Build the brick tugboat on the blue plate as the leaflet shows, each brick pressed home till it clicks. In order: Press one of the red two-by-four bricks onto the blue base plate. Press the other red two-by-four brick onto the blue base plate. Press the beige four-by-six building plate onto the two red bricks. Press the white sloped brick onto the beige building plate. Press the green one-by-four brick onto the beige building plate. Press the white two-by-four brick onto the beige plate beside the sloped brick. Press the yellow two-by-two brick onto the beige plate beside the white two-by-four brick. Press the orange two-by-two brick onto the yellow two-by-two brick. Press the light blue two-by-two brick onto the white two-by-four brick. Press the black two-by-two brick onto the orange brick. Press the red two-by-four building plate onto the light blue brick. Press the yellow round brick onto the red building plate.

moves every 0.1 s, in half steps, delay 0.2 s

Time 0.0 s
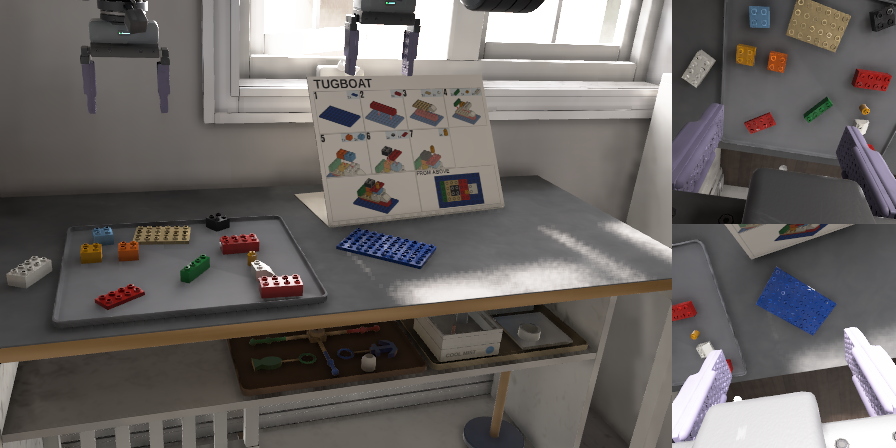C522 R523544538500600500596500529094e549498452 L425558502500600500596500529094e436499412

hold
B501497500
B504488500
B509476500
B513464500
B516455500
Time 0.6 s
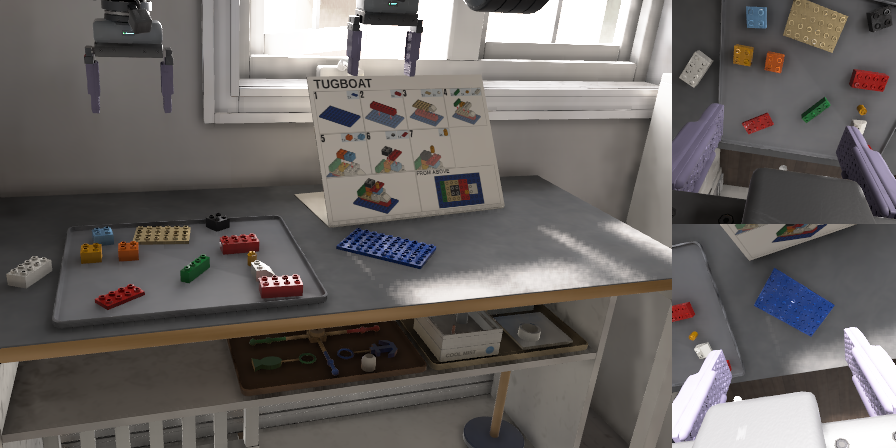C522 R527544541500600500596500529094e553498455 L429558505500600500596500529094e440499415

B518448500
B520443500
B521441500
B520442500
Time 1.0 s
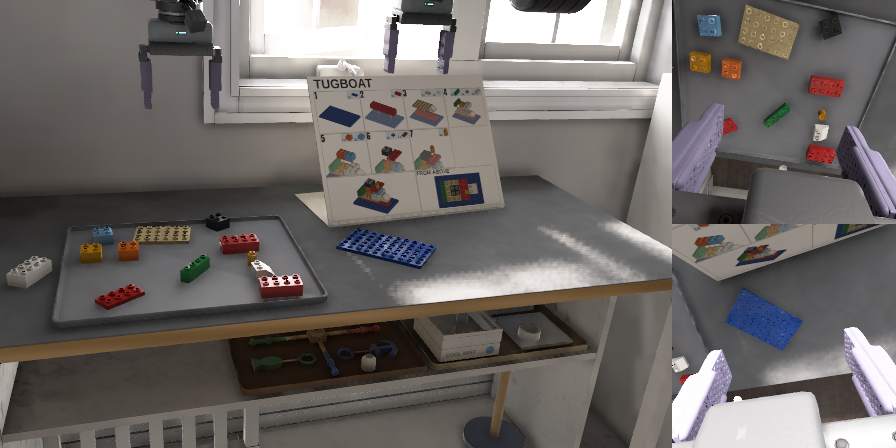C522 R546544555500600500596500529094e572498469 L448558519500600500596500529094e459499429

B519446500
B517451500
B515459500
B511468500
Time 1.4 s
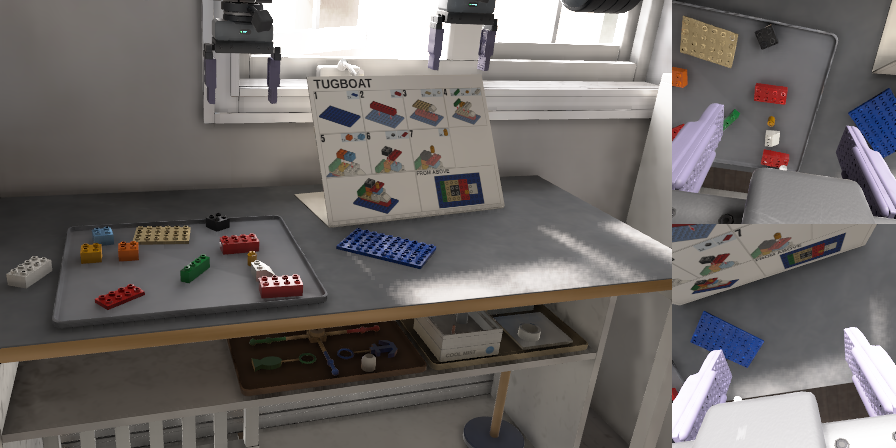C522 R567544571500600500596500529094e593498484 L469558535500600500596500529094e480499445

B507480500
B503492500
hold
hold
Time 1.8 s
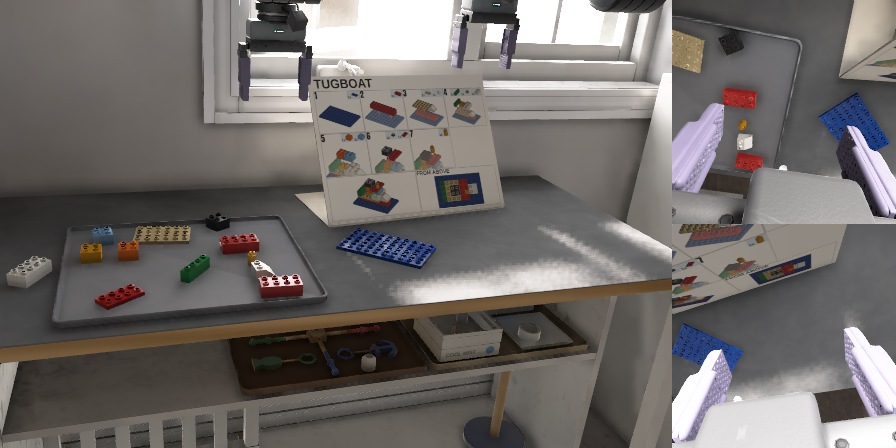C522 R576544577500600500596500529094e601498490 L478558541500600500596500529094e488499451

hold
hold
hold
hold
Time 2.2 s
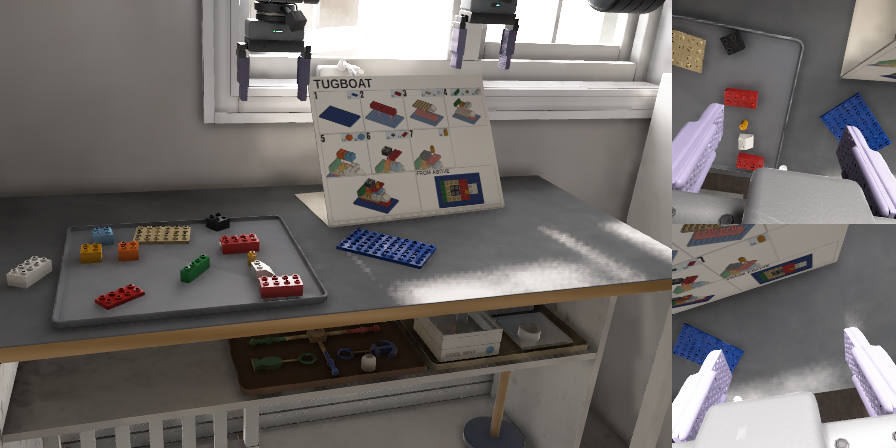C522 R575544577500600500596500529094e601498490 L477558541500600500596500529094e488499451

R500508500e500508500 L500508500e500508500
R500520500e500520500 L500520500e500520500
R500534498e500534500 L500534500e500534500
R500546500e500540500 L500546500e500540500
R500554500e500542500 L500552500e500542500
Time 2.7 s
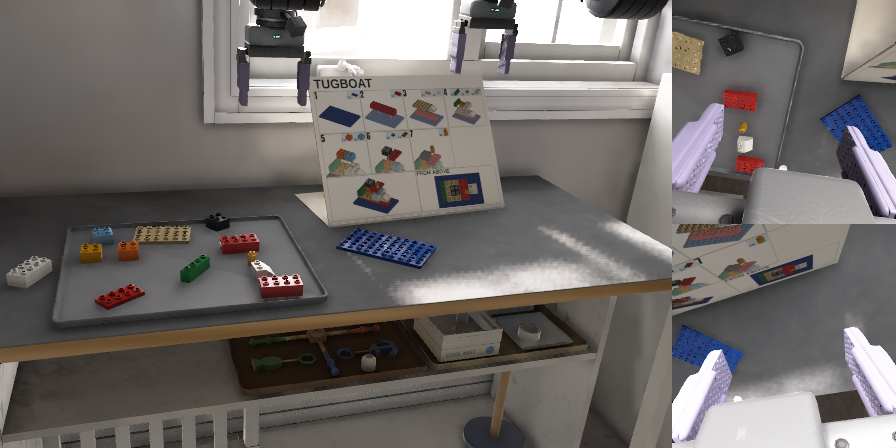C522 R575548577500600500596500529094e601502490 L477562541500600500596500529094e488503451

R500546500e500542500 L500546500e500542500
R500540500e500542500 L500542500e500542500
R500540500e500540500 L500540500e500540500
R500538500e500540500 L500538500e500540500
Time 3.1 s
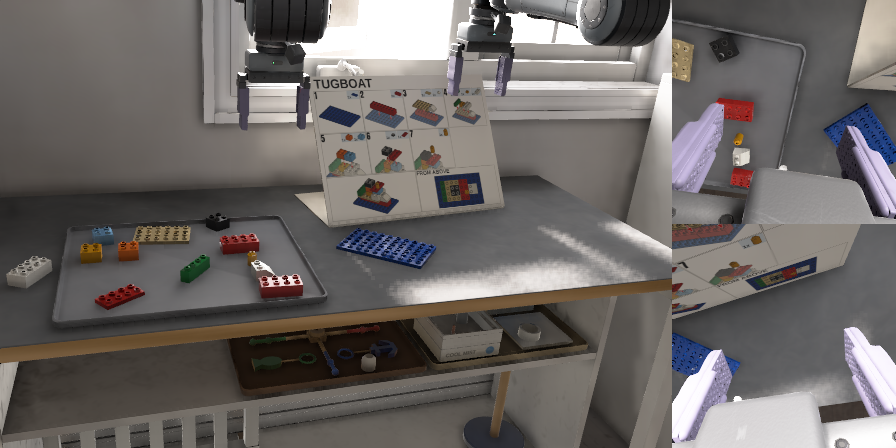C522 R575559577500600500596500529094e601511490 L477573541500600500596500529094e488512451

R500538500e500540500 L500538500e500540500
R500538502e500540500 L500538500e500540500
R500534500e500540500 L500534500e500540500
R500522500e500536502 L500522500e500536500
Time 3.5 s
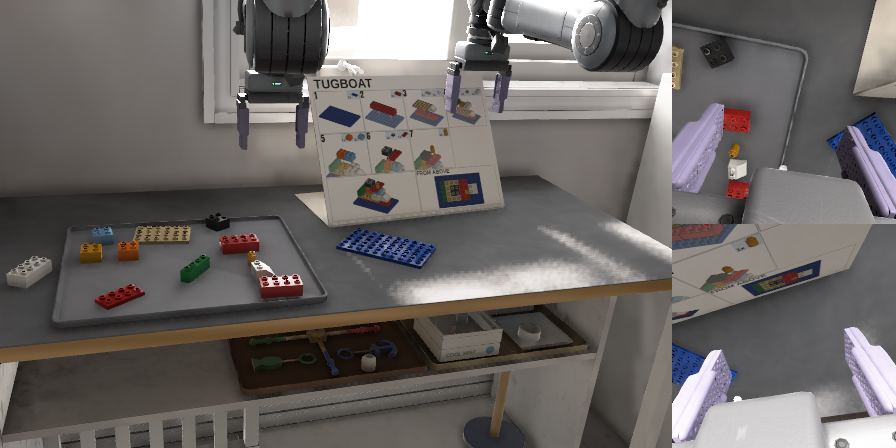C522 R575568577500600500596500529094e601520490 L477582541500600500596500529094e488521451

hold
hold
hold
hold
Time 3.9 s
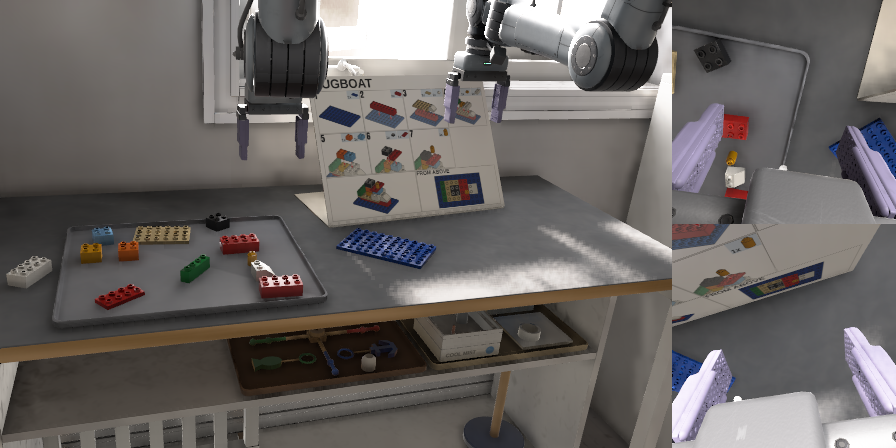C522 R575570577500600500596500529094e601524491 L477584541500600500596500529094e488525451

hold
E505530
E526525
E557517
E589508
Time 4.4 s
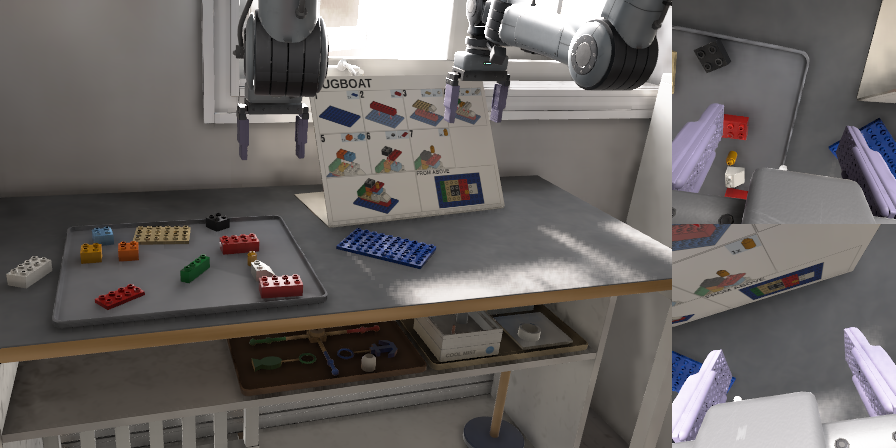C522 R575570577500600500596500529094e601524491 L477584541500600500596500529094e488525451

E610499
E614491
E598487
E566487
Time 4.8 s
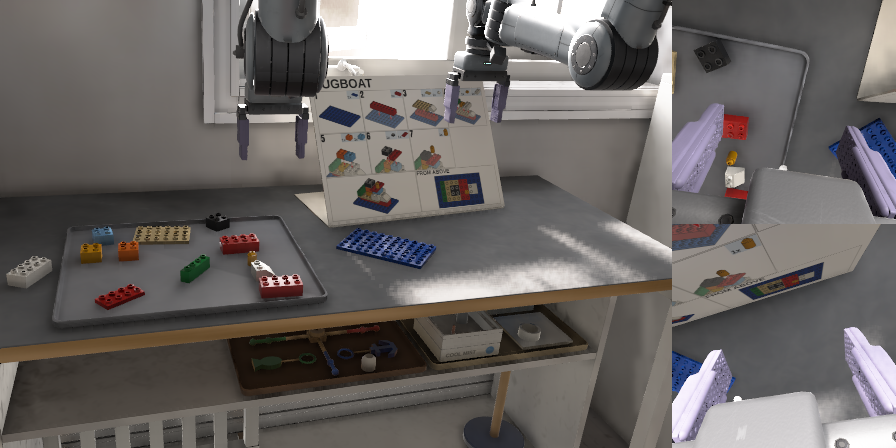C522 R575570577500600500596500529094e601524491 L477584541500600500596500529094e488525451

hold
hold
hold
hold
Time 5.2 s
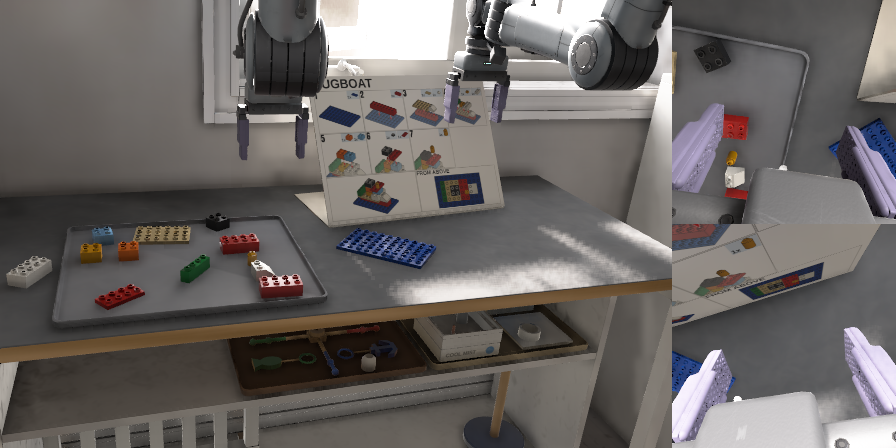C522 R575570577500600500596500529094e601524491 L477584541500600500596500529094e488525451

hold
hold
L503506481500500500492
L506512460
L511522433500502500500
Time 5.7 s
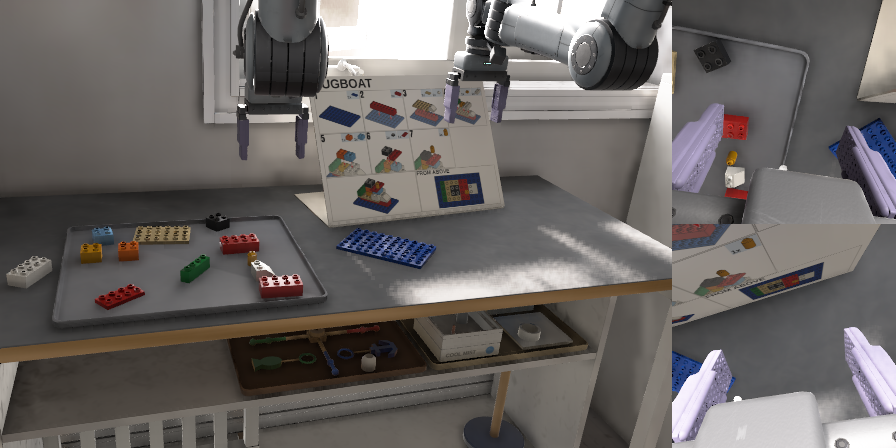C522 R575570577500600500596500529094e601524491 L478585540500600500596500529094e488526449

L515528412500504500500
L517530401500504500500
L517530401500504500500
L517532401500506500500
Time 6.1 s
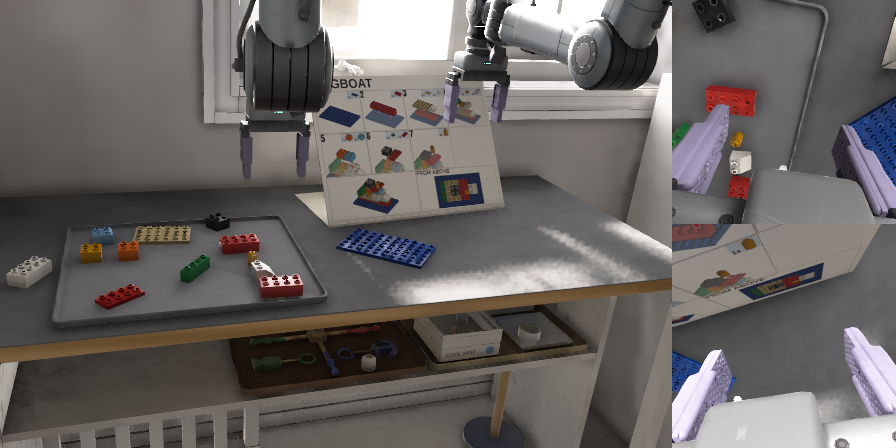C522 R575570577500600500596500529094e601524491 L481590522500600500596500527086e490527432

L517532401
L517532398500504500500
L516532400500504500500
L517534401500506500500e509470420
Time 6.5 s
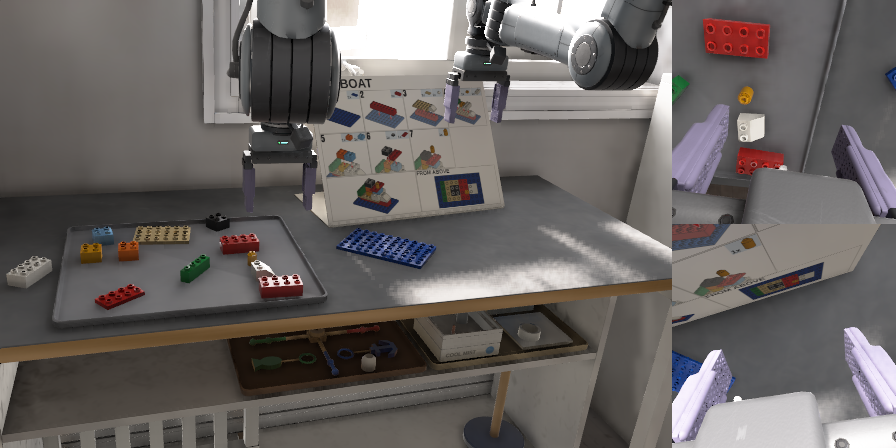C522 R575570577500600500596500529094e601524491 L484597500500600501597500524086e491524411

L516536408e509470428
L513538427500502500500
L505536451
L503526479
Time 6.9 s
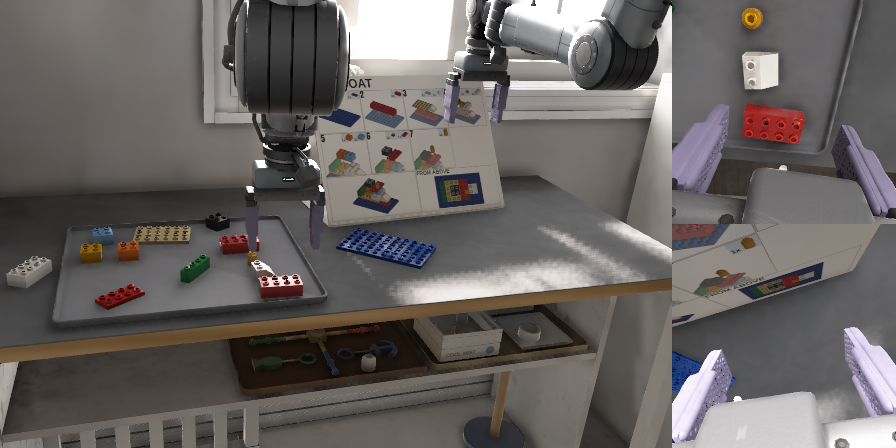C522 R575570577500600500596500529094e601524491 L488605480500600500598500521086e493518395

L502516494
hold
L500502500
hold
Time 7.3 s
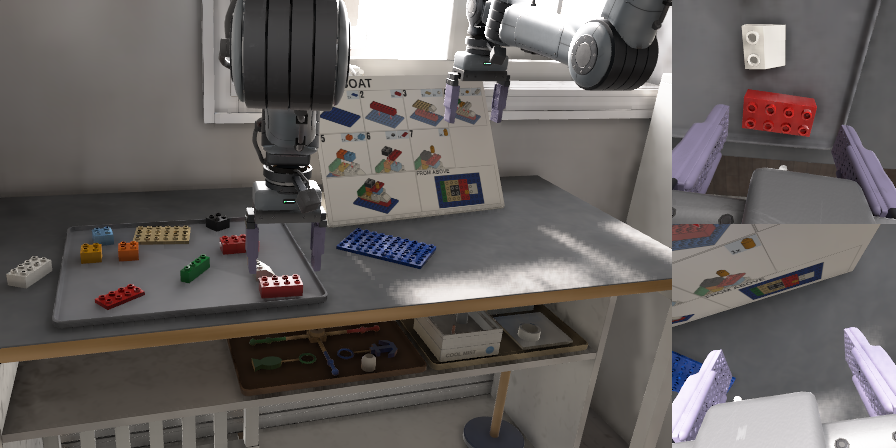C522 R575570577500600500596500529094e601524491 L488609477500600501598500521086e493517394

L500500500
L500502500500500500490
L497514500500498500500
L496528499500496500500
L494536498500496500500
L495536496500496500500
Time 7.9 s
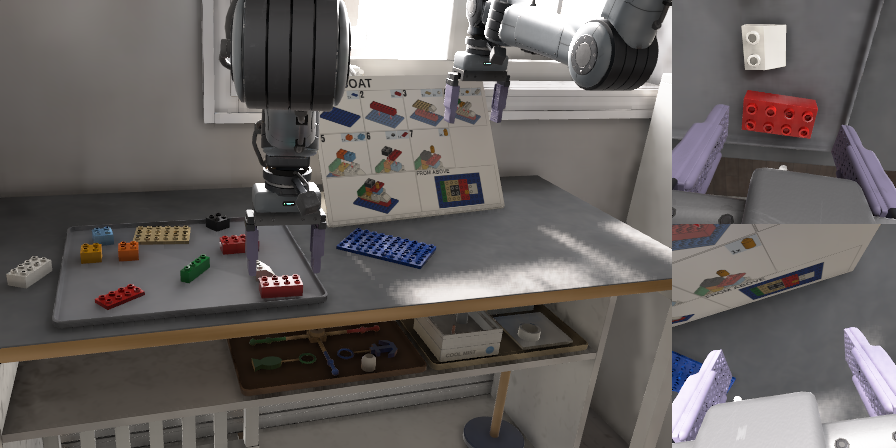C522 R575570577500600500596500529094e601524491 L488611477500600501598500522086e493518395

L497522497
hold
hold
L500500500500500500460
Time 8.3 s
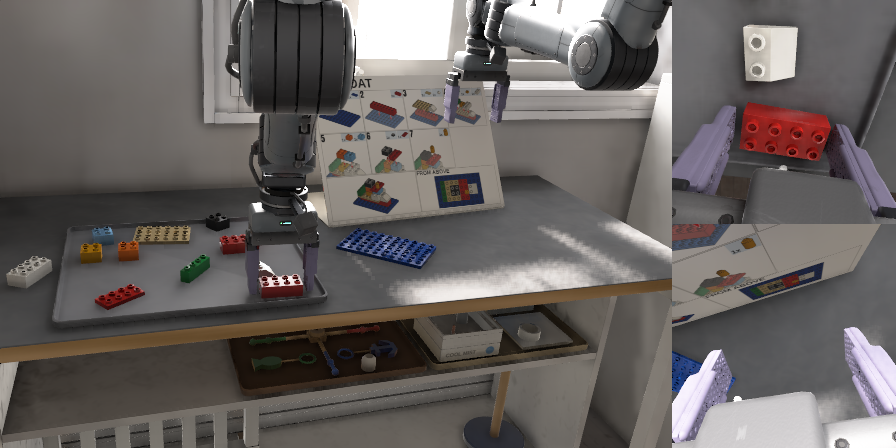C522 R575570577500600500596500529094e601524491 L487617476500600500597500524076e494518397

L500500500500500500460
L500500500500500500460
L502500501500500500490
L502500501500500500490
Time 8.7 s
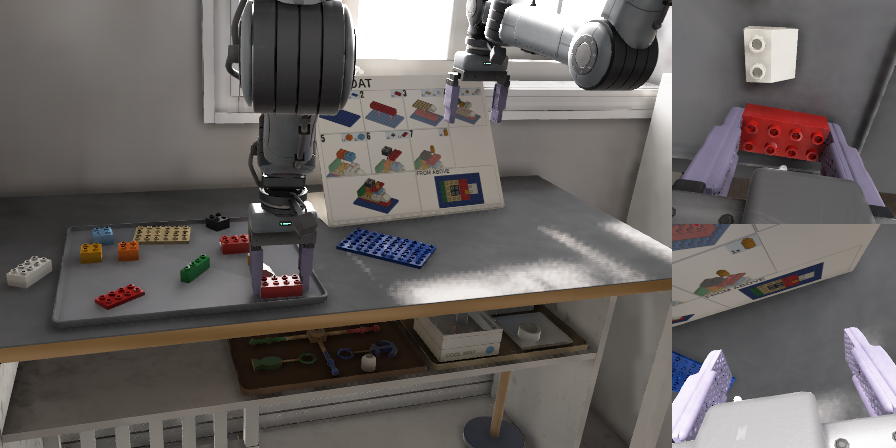C522 R575570577500600500596500529094e601524491 L487617476500600501597500524062e494518397

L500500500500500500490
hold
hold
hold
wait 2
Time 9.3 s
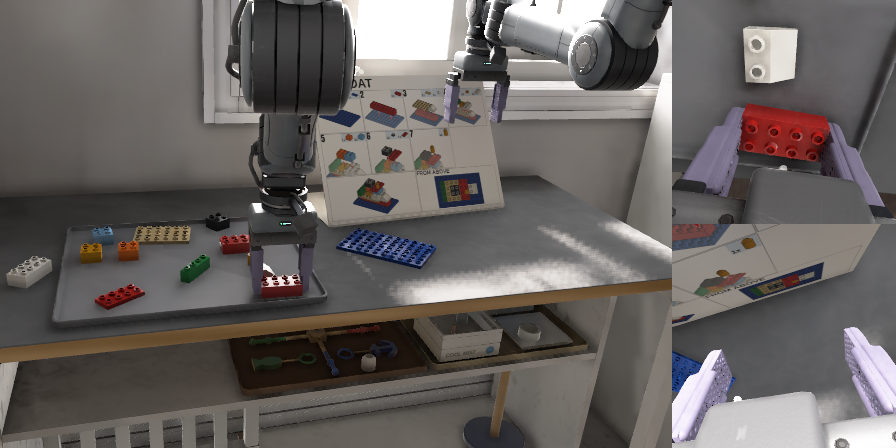C522 R575570577500600500596500529094e601524491 L487617476500600501597500524062e494518397

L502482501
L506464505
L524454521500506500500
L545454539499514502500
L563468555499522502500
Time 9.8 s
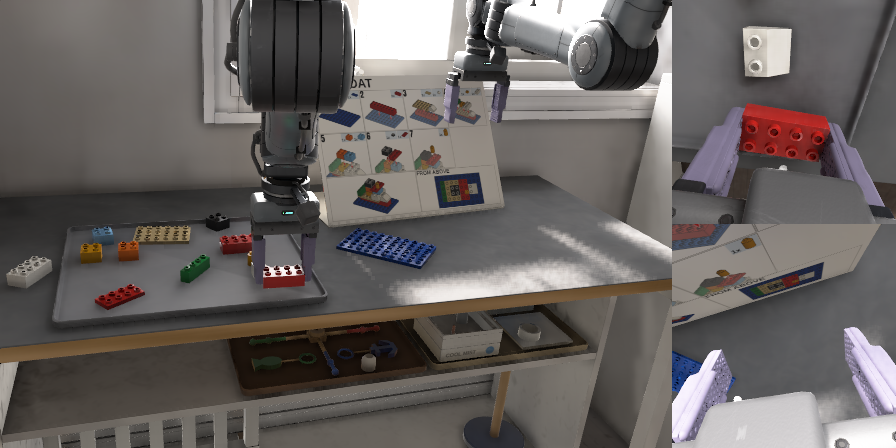C522 R575570577500600500596500529094e601524491 L490611478500600501597500522063e493518396

L572486563498528499500
L577498567500530497500
L579502568501530498500
L579502568500532500500
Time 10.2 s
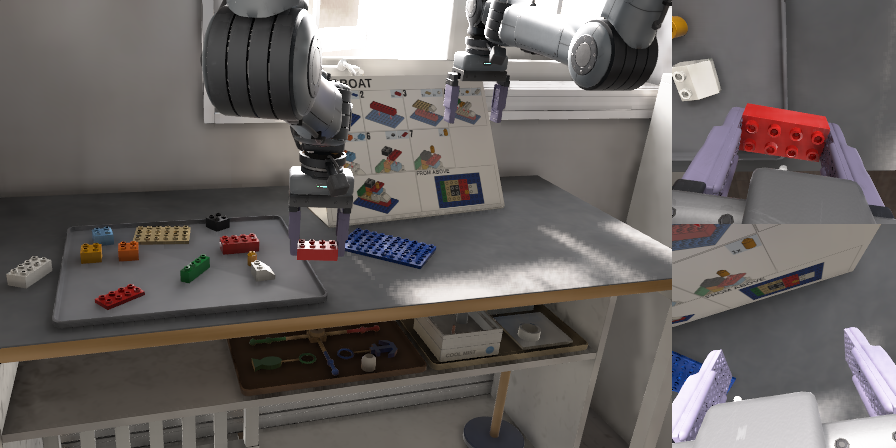C522 R575570577500600500596500529094e601524491 L505606492500600500600500503062e486523408

L577502567500532500500
L580502567501530498500
L578504565498530499500
L577506567498530499500
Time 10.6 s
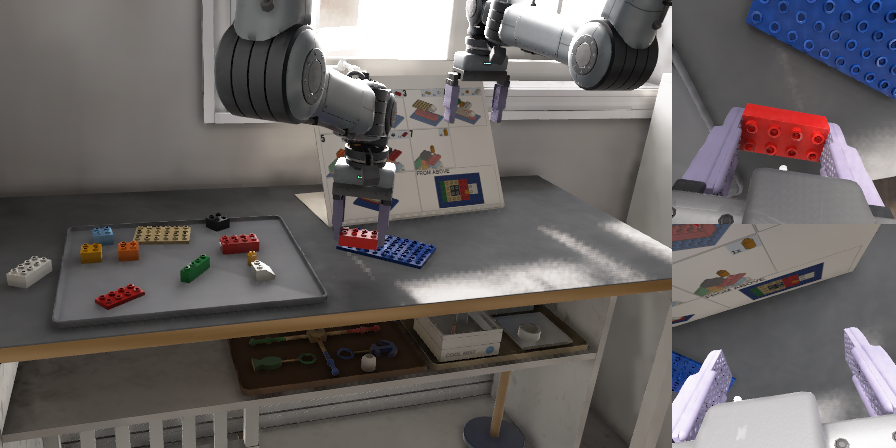C522 R575570577500600500596500529094e601524490 L522607506500600500598501479062e488527426

L572510563501528498500
L557516547501520498500
L538520530500510500500
L518518516
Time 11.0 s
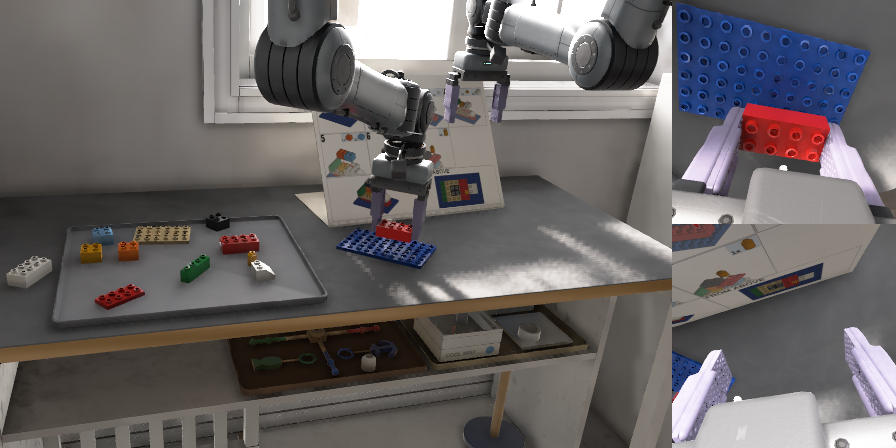C522 R575570577500600500596500529094e601524490 L537610520500600500592500460062e496526444

L506514505
hold
hold
hold
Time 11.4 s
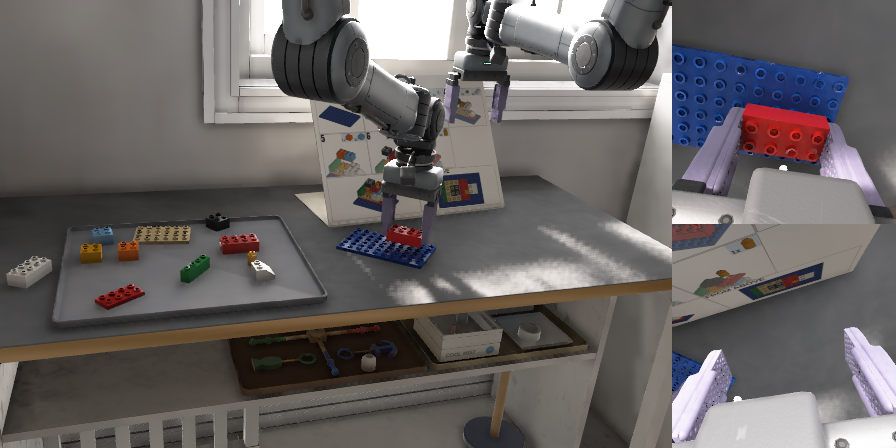C522 R575570577500600500596500529094e601524491 L540613522500600500591500459062e498526448

hold
hold
L498500499
hold
hold
L499500502
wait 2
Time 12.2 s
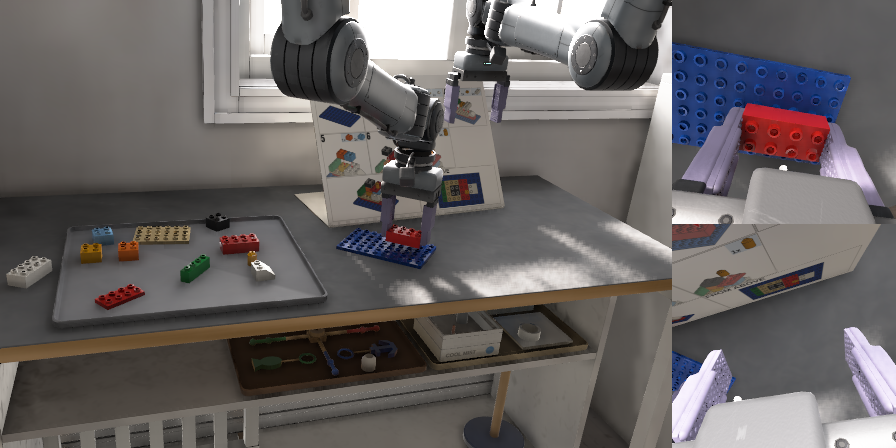C522 R575570577500600500596500529094e601524491 L539613521500600500591500459062e498526447

L498510499
L498518496
L498516496
L498508499
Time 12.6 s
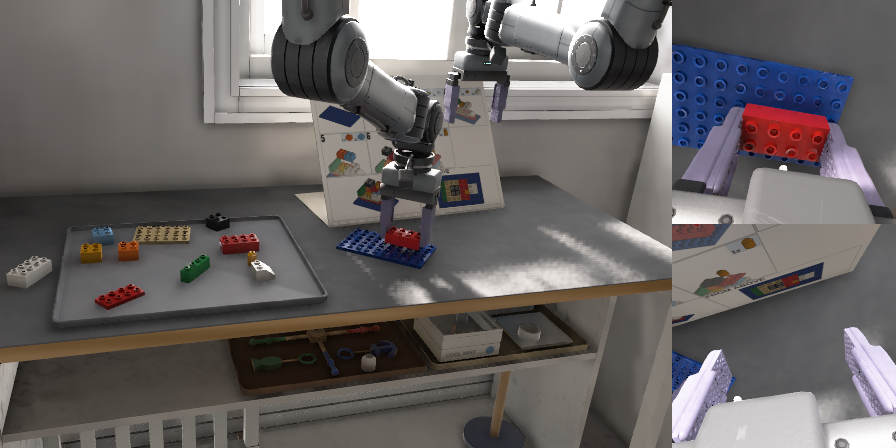C522 R575570577500600500596500529094e601524491 L539615521500600500591500459062e498526448

L500504500
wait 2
L503502500
L504502501500498500500
L503508500
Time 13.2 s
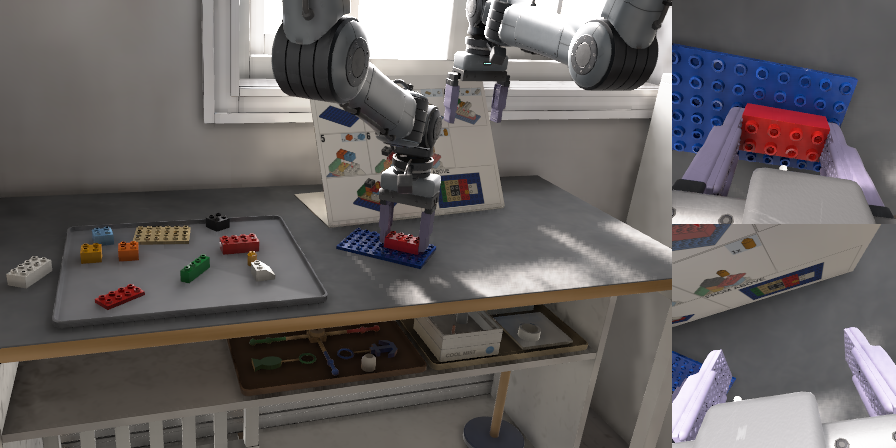C522 R575570577500600500596500529094e601524491 L539616521500600500591500459062e499525448

L501512498
L498520496
L498528493
L498526493
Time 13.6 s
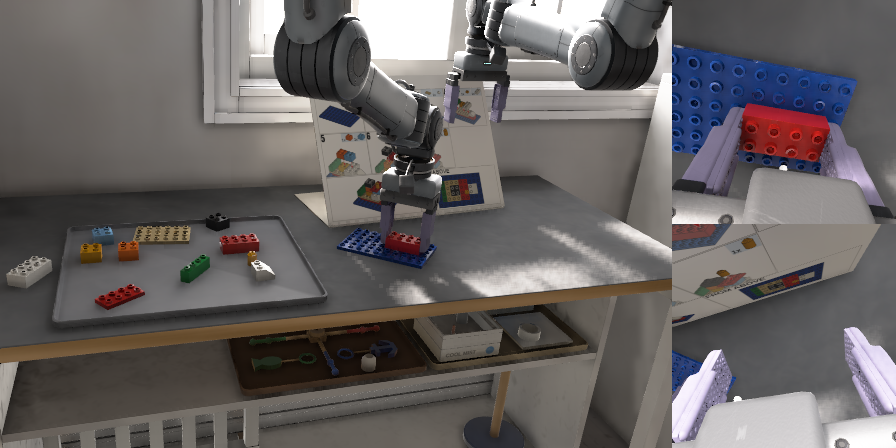C522 R575570577500600500596500529094e601524491 L539616521500600500591500459062e499525449

hold
hold
L498512496
L498502499500500500510
L498500499
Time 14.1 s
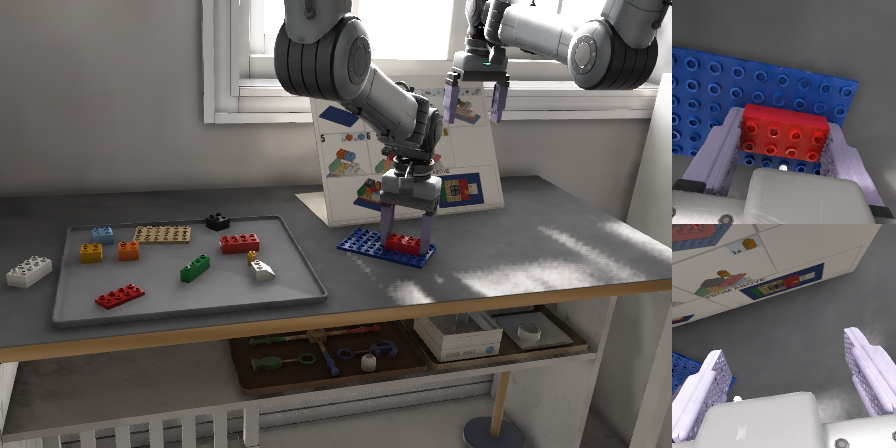C522 R575570577500600500596500529094e601524490 L539617521500600500591500459062e499525449

hold
hold
hold
hold
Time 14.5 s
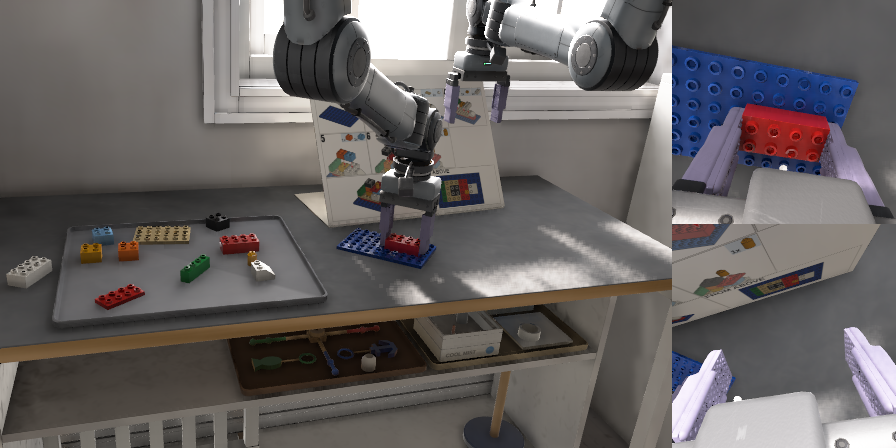C522 R575570577500600500596500529094e601525491 L539617521500600500591500459066e499526448

L500496500
L500480500
L494462500
L470454498500506500500
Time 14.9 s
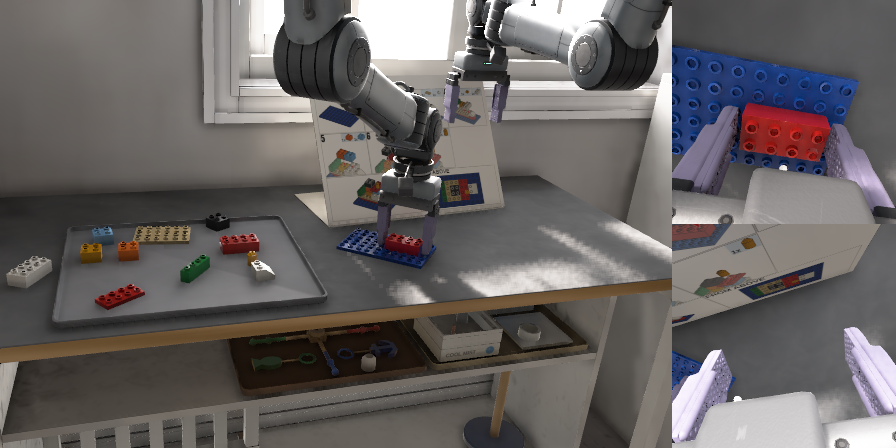C522 R575570577500600500596500529094e601524491 L539616521500600500591500459072e499526448

L440454493500512500482
L413470491500522500500
L399486489500534500500
L393496489499538502500
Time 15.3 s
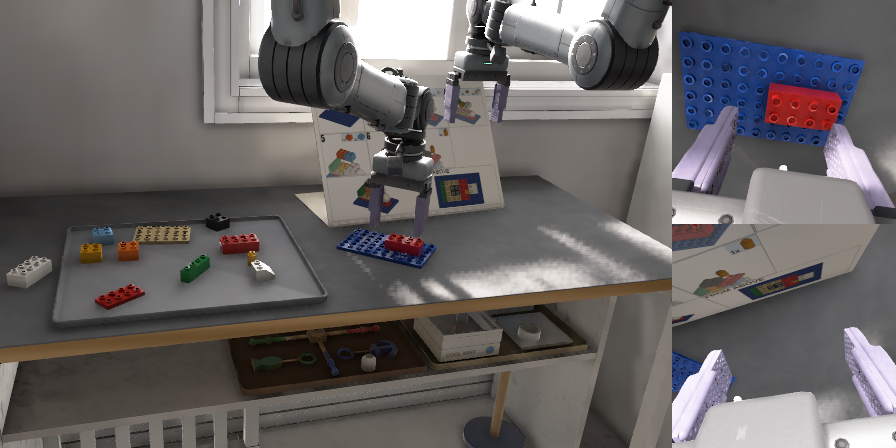C522 R575570577500600500596500529094e601524491 L533607520500600500590500455072e494527442

L393500489499538502500
L392500491500538500500
L391502488500538500500
L393502489500538500500
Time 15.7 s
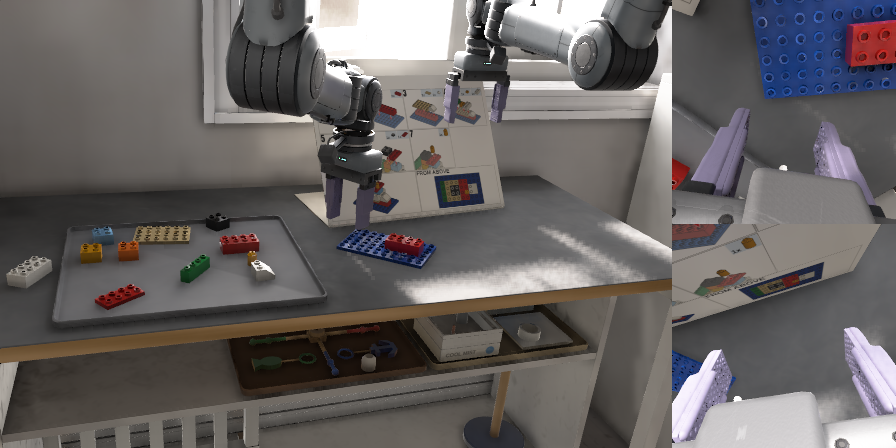C522 R575570577500600500596500529094e601524491 L510605518500600500574500433054e486527434

L393502489500538500500
L393502492500538500500
L397506490500534500500
L416514493500524500500
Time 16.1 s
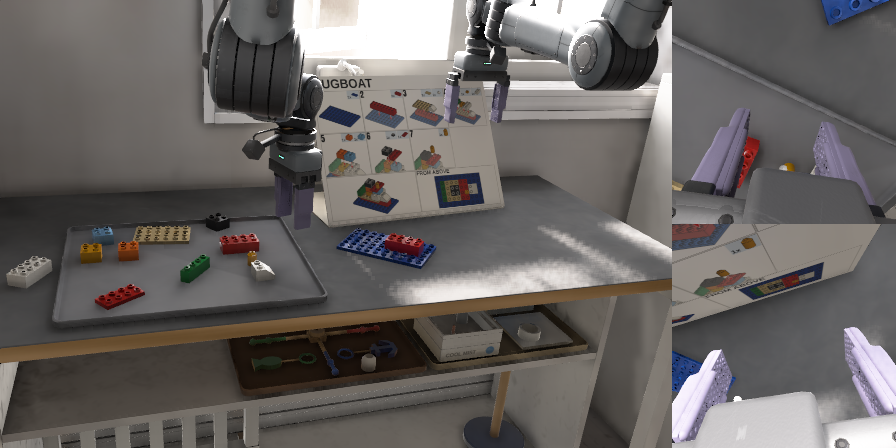C522 R575570577500600500596500529094e601524491 L483605515500600500548500412054e480526431

L440522493499514502500
L469520497
L490514499
L500508500
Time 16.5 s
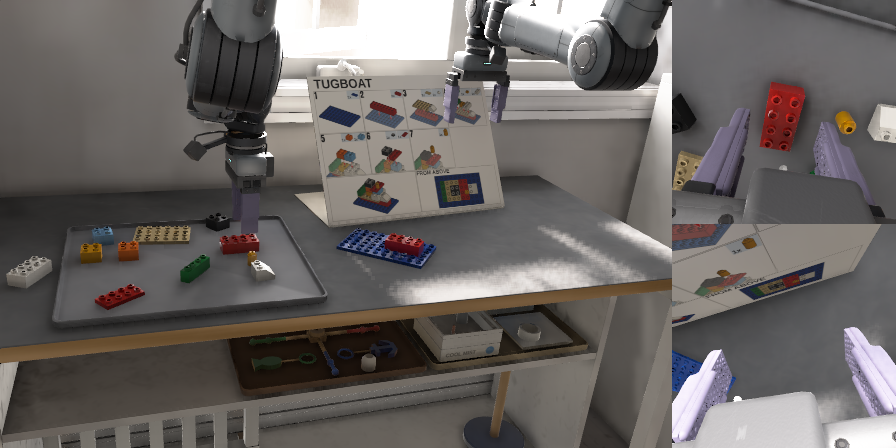C522 R575570577500600500596500529094e601524491 L466609514500600500533500406054e473525432

hold
hold
hold
L501514498500500500490
